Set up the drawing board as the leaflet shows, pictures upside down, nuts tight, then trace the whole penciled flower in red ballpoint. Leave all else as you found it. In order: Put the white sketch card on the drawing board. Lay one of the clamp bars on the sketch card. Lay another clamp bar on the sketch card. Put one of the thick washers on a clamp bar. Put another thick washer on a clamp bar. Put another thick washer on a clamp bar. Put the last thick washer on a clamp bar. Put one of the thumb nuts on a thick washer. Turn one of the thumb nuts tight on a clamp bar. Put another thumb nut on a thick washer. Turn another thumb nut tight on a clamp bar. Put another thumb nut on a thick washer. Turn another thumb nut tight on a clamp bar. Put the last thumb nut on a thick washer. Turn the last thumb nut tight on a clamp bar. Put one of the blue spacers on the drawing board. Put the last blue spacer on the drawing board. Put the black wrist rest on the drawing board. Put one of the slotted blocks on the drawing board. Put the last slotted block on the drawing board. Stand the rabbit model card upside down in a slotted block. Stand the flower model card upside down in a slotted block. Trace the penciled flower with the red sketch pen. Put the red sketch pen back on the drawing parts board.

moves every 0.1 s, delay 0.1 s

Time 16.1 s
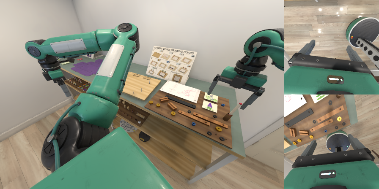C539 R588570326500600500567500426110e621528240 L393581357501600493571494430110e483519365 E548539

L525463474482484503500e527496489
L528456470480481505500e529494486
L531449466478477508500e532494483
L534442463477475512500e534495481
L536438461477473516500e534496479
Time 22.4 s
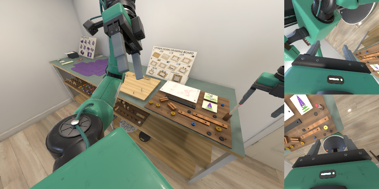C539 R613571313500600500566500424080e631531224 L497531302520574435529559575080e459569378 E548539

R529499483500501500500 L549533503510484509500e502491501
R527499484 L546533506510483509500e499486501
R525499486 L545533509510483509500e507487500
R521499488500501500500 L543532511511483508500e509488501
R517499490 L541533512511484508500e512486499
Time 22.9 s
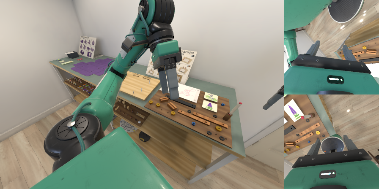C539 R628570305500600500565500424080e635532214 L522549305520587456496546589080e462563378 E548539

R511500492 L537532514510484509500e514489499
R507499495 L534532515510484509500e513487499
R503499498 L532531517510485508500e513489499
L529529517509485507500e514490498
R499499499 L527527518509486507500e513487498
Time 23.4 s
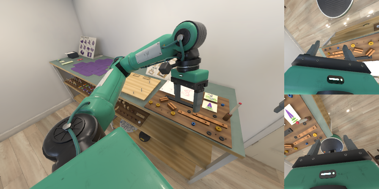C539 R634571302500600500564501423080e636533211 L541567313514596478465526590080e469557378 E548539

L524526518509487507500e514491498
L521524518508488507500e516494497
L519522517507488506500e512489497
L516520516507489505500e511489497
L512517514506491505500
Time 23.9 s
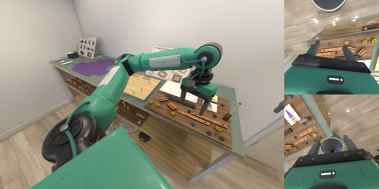C539 R634571302500600500564500423080e636533211 L553581322504600494443507582080e476552376 E548539

L507510509504495503500
hold
hold
hold
hold
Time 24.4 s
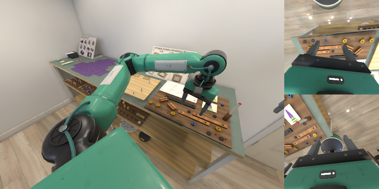C539 R634571302500600500564500423080e636533211 L557586327500600500436500577080e479551376 E548539

hold
R499498498
hold
hold
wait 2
B502505503
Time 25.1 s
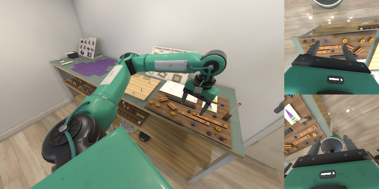C539 R633571302500600500564500423080e636533211 L557586327500600500436500577080e479551376 E548539

B506514508
B510525513
B513535518
B516544523
L498499501 B519551527
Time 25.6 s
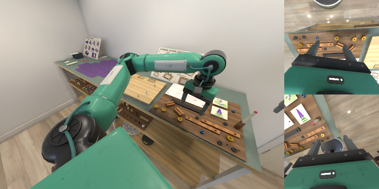C539 R633571302499600500564501423080e637533208 L557586327500600500436500577080e481551374 E548539

B521557530
L499499500 B522561532
B523564534
B523565535
B523563534
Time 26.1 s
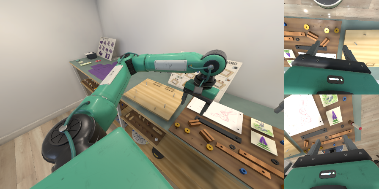C539 R633571302500600500564501423080e637533205 L557586327500600500436500577080e482551372 E548539

B522560532
B520556530
B518550527
B516542522
B513532517
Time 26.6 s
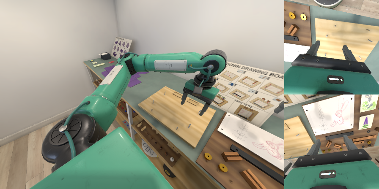C539 R633571302500600500564500423080e637533206 L557586326500600500436500577080e482551373 E548539

B509523513
B505512507
hold
hold
hold
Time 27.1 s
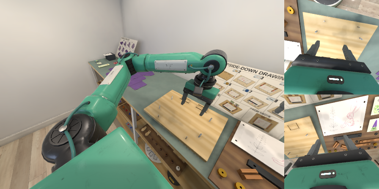C539 R634571302500600500564500423080e637533210 L557586326500600500436500577080e479551375 E548539

hold
hold
E493501
R500499498 E473503
E442505
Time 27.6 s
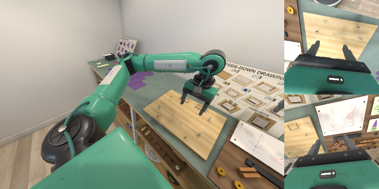C539 R632571304500600500565500424080e637533213 L556586328500600500435500576080e477551375 E547539

E409508
E379511
E358514
E349515
E351514
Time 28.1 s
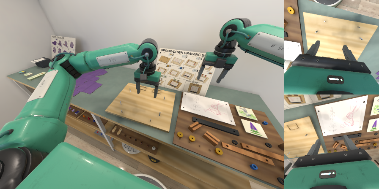C542 R585570356500600500592500461080e630532277 L505585343500600500408500539080e414550350 E520541

E364513
E388511
E420508
hold
hold
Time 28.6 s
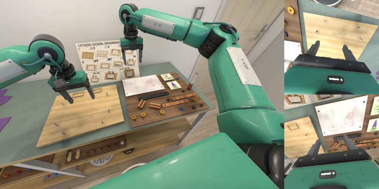C546 R481569383500600500595500531080e567531351 L430584320500600500405500469080e356548266 E479545

L501499499
hold
hold
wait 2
R501495504 L505493502
R503493510501500500500 L512487507e510483511
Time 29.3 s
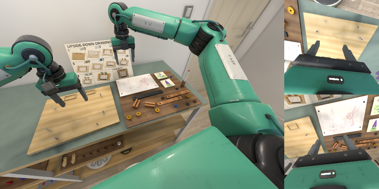C546 R475569382500600500594500535080e562531354 L426584318500600500406500465080e355548260 E477546

R505499519 L525490516e518477521
R507508525502500501500 L536498525501500500500
R508516531502501501500 L542506530501501500500
R508520533503501501500 L543510530502501501500
R507522533503500501500 L544512530
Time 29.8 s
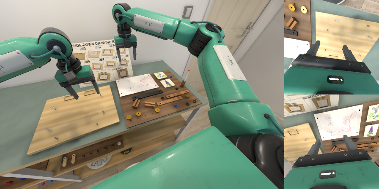C546 R477569391499600502594500535080e561533355 L438581326500600501406500465080e365541273 E477546

R508523533503500501500 L544512530
R508524532503500501500 L544512530502500500500
R507525531503500501500 L544512530
R506525526 L544512530502500500500
R504526520502501500500 L543513530
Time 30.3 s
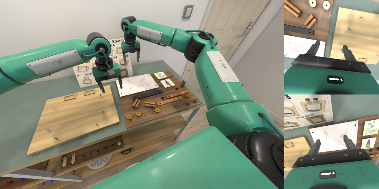C546 R481584411497600506594500535080e560540356 L464588344499600503406500466080e386543291 E477546

R503526516502501500500 L542513530502501500500
R503526512 L541514528
R502524509502500501500 L535517525502500500500
R501524506 L529522521
R501522504 L521526515
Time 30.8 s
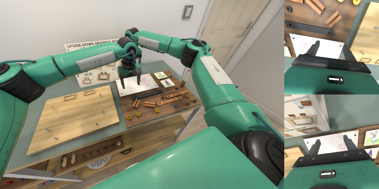C546 R483598420497600508594500534080e558547358 L485596359498600504406499467080e409546303 E477546

R500521502 L514527510
R500517501 L507524505501500500500
R500514499 L503519502
R500508498 L501511499
hold
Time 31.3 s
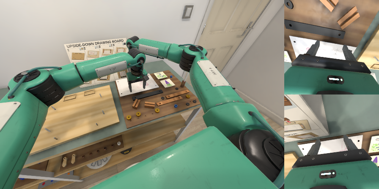C546 R483609421497600509594500534080e558553358 L493609364498600505406500467080e417553306 E477546

hold
L499498499
R500498499
hold
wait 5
R498498498 L498499498
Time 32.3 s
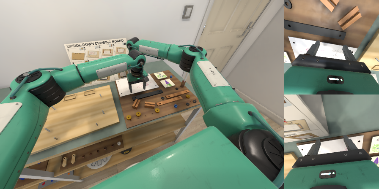C546 R484610421497600509594500534080e558553358 L493610364498600505406500467080e417554306 E477546

hold
hold
hold
R501501499 L500503498501501500500
R501505499 L499507498501501501500
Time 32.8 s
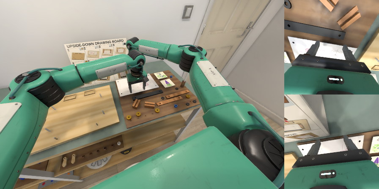C546 R483609421497600509594500534080e558553358 L492610364498600505406500467080e417554306 E477546

R501511499 L499512499
R500515498 L499515499
R500516498e497505500 L499517499
R500514499e496504500 L499515499
R499508499e496505500 L500509498
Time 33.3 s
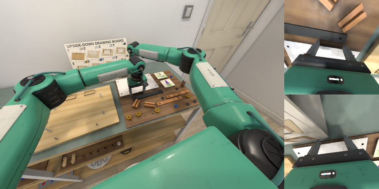C546 R484616421497600509594500534080e558555358 L492618364497600506405499468080e417557306 E477546

R499504498 L500504499
R500500497 L499501501
R501500496 L498501502
R502499494 L498499503
R502499492 L498498504
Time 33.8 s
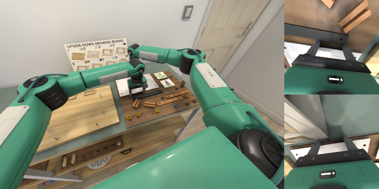C546 R484619421497600509594500534080e559556358 L492620365497600506405499468080e417559306 E477546

R502498493 L498498504
R501499491 L496498507
hold
L495498507
hold
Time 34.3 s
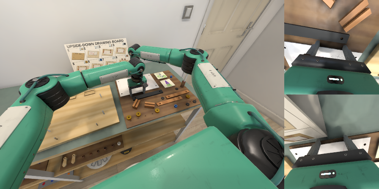C546 R485619420496599511594500533080e561556358 L492620365498600504405499468080e418559307 E477546

hold
R499492491 L495490507
R499483491497499498500 L495482507
R499476490495499498500 L495474506
R499476490494499498500 L495472506
R499481490492499497500 L495476506
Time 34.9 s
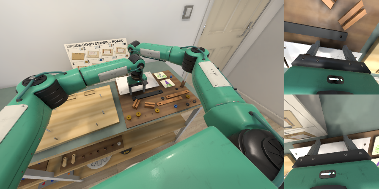C546 R485613420497599510594500533080e561553358 L492615365498600503405499468080e418556306 E477546

R498487488489500496500 L493483504502500500500
R496491481490503496500 L486487497502503500500
R495492473492506497500 L478489489503506500500
R494492466495510498500 L472489482503510501500
R494492464496512499500 L467490480503513501500
